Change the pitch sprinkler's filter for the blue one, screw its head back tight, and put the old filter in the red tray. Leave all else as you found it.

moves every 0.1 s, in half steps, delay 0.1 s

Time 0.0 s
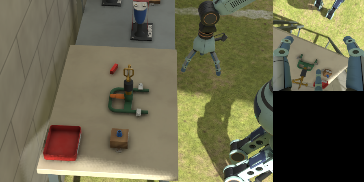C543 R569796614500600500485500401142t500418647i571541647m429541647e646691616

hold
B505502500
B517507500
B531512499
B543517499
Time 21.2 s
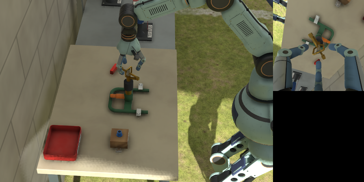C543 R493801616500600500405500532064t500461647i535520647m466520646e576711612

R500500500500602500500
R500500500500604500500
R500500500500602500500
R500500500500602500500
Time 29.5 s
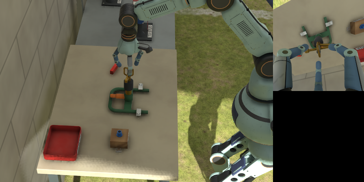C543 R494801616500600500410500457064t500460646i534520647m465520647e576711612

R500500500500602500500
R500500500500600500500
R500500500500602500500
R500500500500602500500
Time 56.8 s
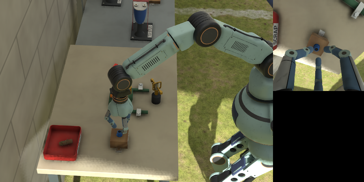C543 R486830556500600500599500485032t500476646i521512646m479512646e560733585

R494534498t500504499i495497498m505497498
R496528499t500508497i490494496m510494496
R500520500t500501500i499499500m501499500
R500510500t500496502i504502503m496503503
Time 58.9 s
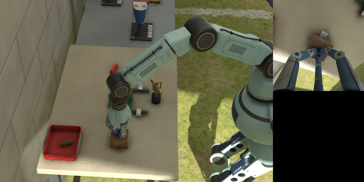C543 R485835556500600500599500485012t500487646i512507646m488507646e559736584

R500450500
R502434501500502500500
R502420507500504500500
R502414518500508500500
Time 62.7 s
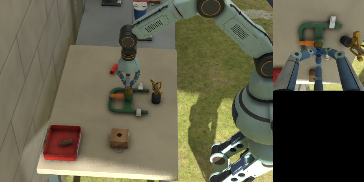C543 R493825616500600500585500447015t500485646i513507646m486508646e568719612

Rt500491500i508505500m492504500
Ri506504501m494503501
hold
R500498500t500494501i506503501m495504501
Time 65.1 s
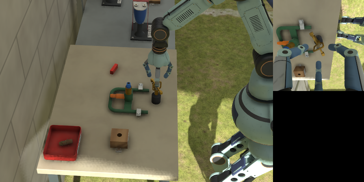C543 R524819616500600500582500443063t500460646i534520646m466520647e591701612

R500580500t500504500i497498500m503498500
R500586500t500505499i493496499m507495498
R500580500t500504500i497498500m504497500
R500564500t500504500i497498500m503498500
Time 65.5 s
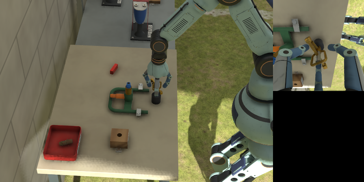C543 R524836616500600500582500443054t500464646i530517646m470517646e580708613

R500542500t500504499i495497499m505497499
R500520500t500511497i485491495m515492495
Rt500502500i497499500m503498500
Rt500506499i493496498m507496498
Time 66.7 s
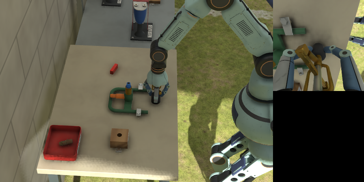C543 R524844616500600500582500443035t500473645i521512645m478512645e577711613

R500454500500502500500
R500426500500510500500
R500406500500518500500
R494396500500522500500
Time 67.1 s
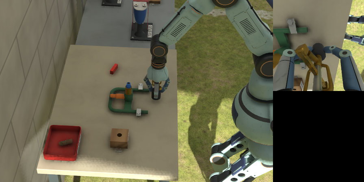C543 R524832616500600500579500439035t500473645i521512645m478512645e586704612

R484398498501524498500
R460416498501522498500
R437438498500520500500
R411464500500522500500
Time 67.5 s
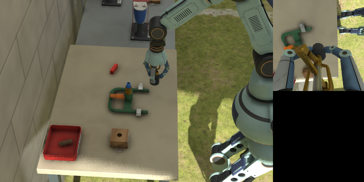C543 R518812616500600500568500426035t500473645i521512645m478512645e590702612

R398486499500524500500
R405502498500520500500
R422510497500516500500
R453520500
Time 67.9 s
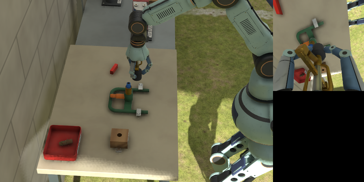C543 R498809616500600500555500417035t500473645i521512645m478512645e576712612

R477528500499502502500
R491520501
hold
hold
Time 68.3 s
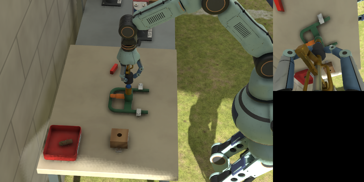C543 R493814616500600500553500415035t500473645i521512645m478512645e572715612

hold
hold
R503514499i476485485
R503530497
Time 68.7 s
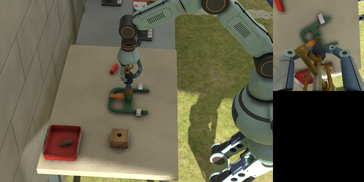C543 R493814616500600500553500415035t500473645i521512645m478512645e572715612

R501534496
R501528498
R500522500
R502514501
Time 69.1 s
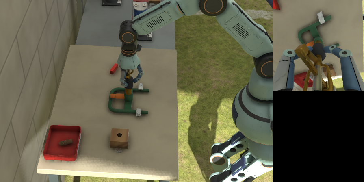C543 R494821615500600500553500415035t500473645i522512645m478512645e570717612

R502508501
R500502500
hold
hold
R500502500500544500500
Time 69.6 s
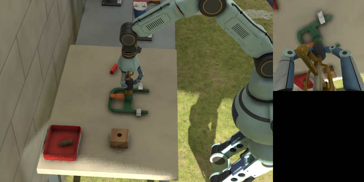C543 R494822615500600500553500415035t500473645i522512645m478512645e570717612

R500502500500588500500
R500502500500604500500
R499502502501604498500
R501502503499602497500
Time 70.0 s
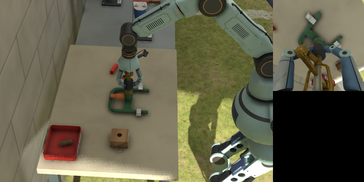C543 R494822615499600500505500400035t500473645i522512645m478512645e570717612

R502502501500606500500
R502502501500606500500
R502500501500606500500
R502502501500606500500
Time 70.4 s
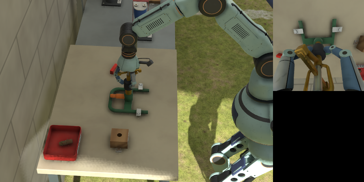C543 R493822615499600500426500432035t500474645i522512645m478512645e570717612

R502502501500604500500
R502502501498604499500
R502502501499604497500
R502502501501604498500
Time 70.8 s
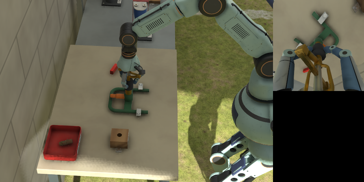C543 R493822616500600500400500505035t500474645i522512645m478512645e570717612

R503502499500604500500
R503500499500604500500
R502502501500604500500
R501502498500602500500
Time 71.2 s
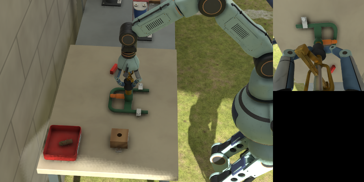C543 R493822616500600500433500574035t500474645i522512645m479513645e570717612

R501500498500602500500
R501502498500604500500
R501502498500604500500i474486485
R500500500500604500500
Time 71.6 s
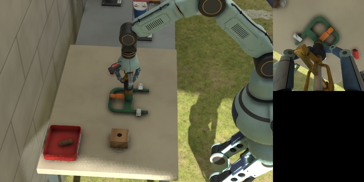C543 R494822616500600500504500600035t500474645i522512645m479513645e570717612

R500502500500604500500
R498502499500606500500
R498500499500604500500
R498502499500604500500
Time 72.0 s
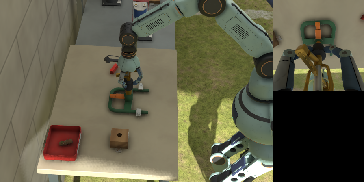C543 R494823616500600500573500568035t500474645i522512645m478512645e570717612

R498502499500596500500t500515494i480489490m520488489
R498500499500560500500t500505498i493496497m507496497
R498498499500524500500t500499500i501500500m499500500
Rt500497500i503501500m498501500
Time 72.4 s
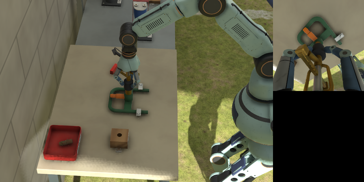C543 R494822616500600500598500519037t500473645i522513645m477513645e570717612

Rt500495500i504502500m496502500
Rt500488501i510506501m489506501
Rt500491501i510506501m489506501
Rt500494501i507504501m493504501
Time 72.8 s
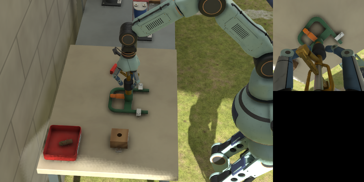C543 R493822616500600500598500518048t500467645i527516645m473516646e570717612

R500496500500502500500
R500482500500512500500
R499460502500518500500t500499500
R499434502500514500500
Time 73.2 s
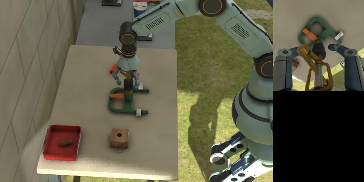C543 R493821616500600500599500514063t500461646i534519646m466520647e570717612

R500416500500504500500
R501420498500486500500
R500436500500466500500
R500466500501436498500
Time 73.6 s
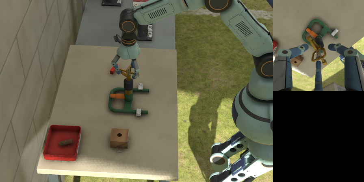C543 R494803616499600500599501516063t500460646i534519646m466520647e576711612

R500492500501412498500
R498500499500402500500
R500500500500398500500
R502500501500398500500
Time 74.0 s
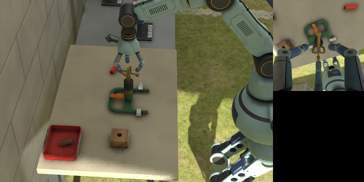C543 R493800616500600500569500573063t500460646i534519646m466520647e576711612

R500500500498398499500
R500500500498398499500
R500502500499396502500
R500500500499396502500
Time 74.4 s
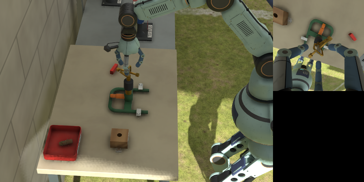C543 R494800616500600500499500600063t500460646i534519646m466520647e576711612

R500500500500398500500
R499500502500400500500
R500500500500398500500
R500500500500398500500
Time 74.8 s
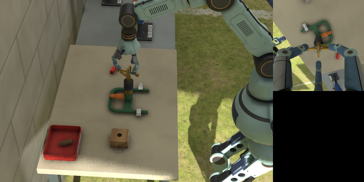C543 R493800616500600500429500571063t500460646i534519646m466520647e576711612

R500500500500396500500
R500500500500398500500
R500500500500398500500
R500500500500398500500
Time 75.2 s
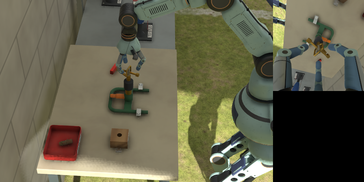C543 R494800616500600500401500511063t500460646i534519646m466520647e576711612

R500500500500398500500
R500500500500398500500
R500500500500398500500
R500500500500398500500
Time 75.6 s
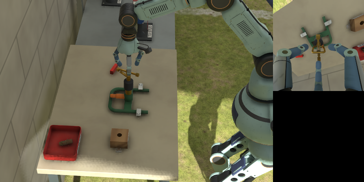C543 R494800616500600500427500431063t500460646i534519646m466520647e576711612

R500500500500398500500
R500500500500398500500
R500500500500398500500
R500500500500398500500
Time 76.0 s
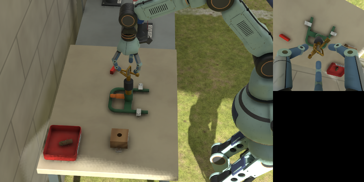C543 R494800616500600500486500401063t500460646i534519646m466520647e576711612

R500504500500402500500
R500524500500426500500
R500548500500452500500
R500572500500476500500t500504500i494497499m506496499
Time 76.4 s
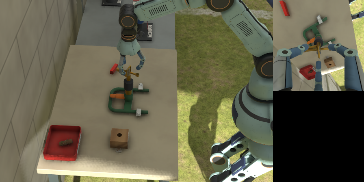C543 R493804616500600500555500417063t500460646i534519646m466520647e575713612

R500584500i496498500m504498500
R500574500t500504500i496498500m504498500
R500554500t500504500i497498500m503498500
R502530501t500501500i499499500m502499500
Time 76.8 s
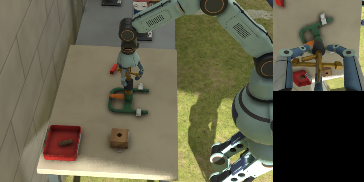C543 R493819616500600500561500421055t500464646i530517646m470518646e571716612

Rt500508498i490494497m511494497
R500500500t500502500i499500500m501499500
Rt500505499i494497499m506497498
Rt500510497i487493496m514492495
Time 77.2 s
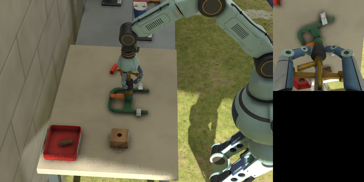C543 R494822616500600500561500421042t500470645i524514645m475514645e569718612

Rt500520492i476486488m525486487
Rt500520491i474485485m527484484
R499500502500508500500i474486485m526485485
R499498502500544500500
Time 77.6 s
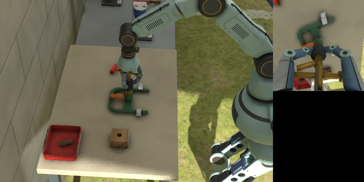C543 R494823616500600500561500421036t500474644i522512645m478513645e569718612

R500498500500584500500t500518492
R500498500500602500500
R500498500500606500500
R499500502500608500500
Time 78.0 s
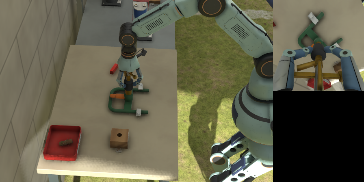C543 R494823616500600500514500401035t500474644i522513645m478513645e569718612

R499500502500604500500
R500498500500604500500
R500498500500606500500
R500500500500606500500
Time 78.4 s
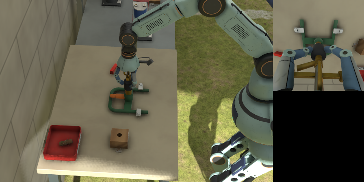C543 R493823616500600500431500428035t500474644i522512645m478513645e570717612

R500500500501606498500
R500498500501606498500
R500498500500606500500
R500500500500606500500
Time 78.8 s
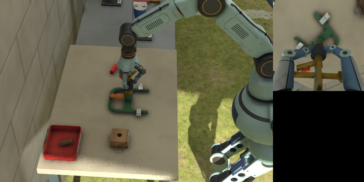C543 R493823616500600500400500499035t500474644i522512645m478513645e569718612

R500500500500606500500
R500498500500606500500
R500498500500604500500
R500500500500608500500
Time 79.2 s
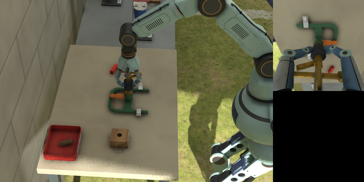C543 R493823616500600500429500571035t500474644i522512645m478513645e570717612

R500500500500608500500
R500498500501604498500
R500498500501606498500
R500500500500606500500
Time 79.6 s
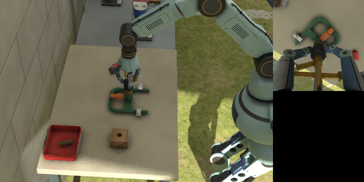C543 R493823616500600500502500600035t500474644i522512645m478513645e569718612

R500500500500606500500
R500498500500606500500
R500498500500606500500
R500500500500606500500
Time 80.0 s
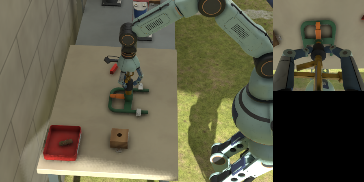C543 R494823616500600500565500576035t500474644i522512645m478513645e569718612

R500498500500600500500t500514495i480490490m520489490
R500496500500560500500t500505498i493496497m507496497
R500496500500522500500t500499500i501500500m499500500
R500496500t500497500i503501500m498501500
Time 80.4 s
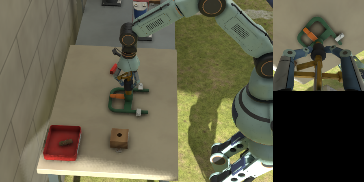C543 R494823616500600500598501519037t500473645i523513645m477513645e570717612

Rt500496500i504502500m496502500
Rt500488501i510506501m490506501
Rt500490501i509506501m490506501
Rm493504501
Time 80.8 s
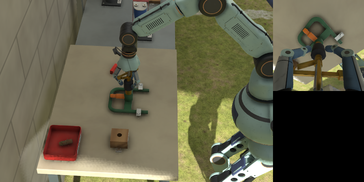C543 R494822616499600500598501518054t500464646i530517646m470517646e570717612

R500498500t500498501i503502501
R500482500501508498500
R500464500501514498500
R500436500500510500500
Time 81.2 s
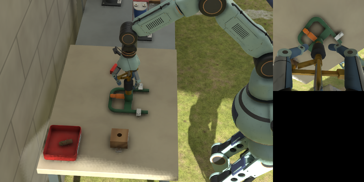C543 R494820616500600500599500514063t500460647i534520647m466520647e571716612

R498418499500502500500
R500420500500486500500
R500438500500466500500
R500466500500436500500
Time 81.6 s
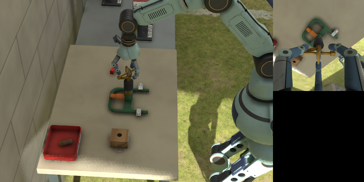C543 R494805616500600500599500516063t500460647i535520647m466520647e575712612

R500490500500412500500
R497500501500400500500
R499500502500398500500
R500500500500396500500
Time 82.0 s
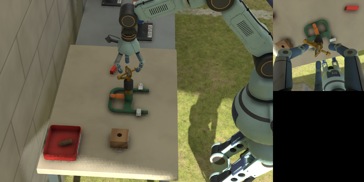C543 R493801616500600500566500575063t500460647i535520647m466520647e576711612

R500500500500396500500
R500500500500398500500
R500500500498400499500
R500500500498398499500
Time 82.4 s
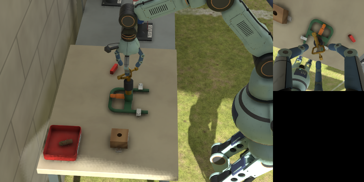C543 R493801616500600500496500600063t500460647i535520647m466520647e576711612

R500502500500396500500
R500500500499398502500
R500500500500398500500
R500500500500398500500
